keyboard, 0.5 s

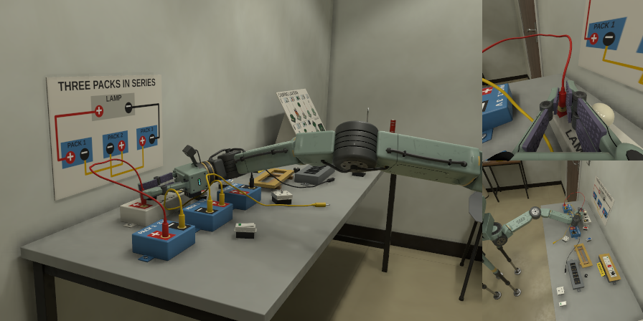R -221 311 1054, -82 17 -55, -56 -2 83, 12. Base. Camera 388, 0 21 98, 100 -2 0

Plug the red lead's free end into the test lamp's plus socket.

> f12 x11
